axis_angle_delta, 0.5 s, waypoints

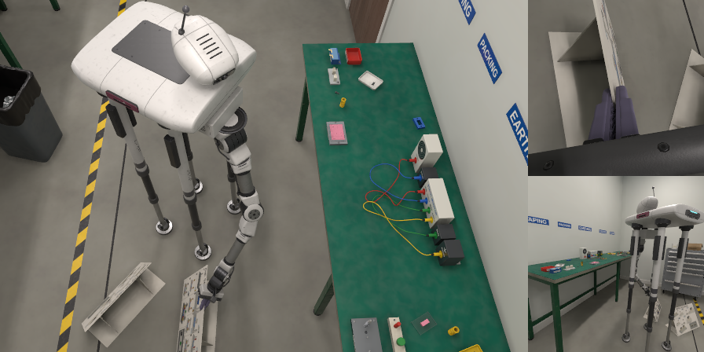R 350 -462 253, -11 -65 -75, -76 -43 49, 3. Base. Camera 811 -808 2375, -23 46 -86, 86 50 3

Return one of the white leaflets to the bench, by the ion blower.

position: 5.9 -0.9 19.4; rotation: 0.07 0.06 -1.00 3.4; gripper: 0.0
base: 0.0 0.0 0.0
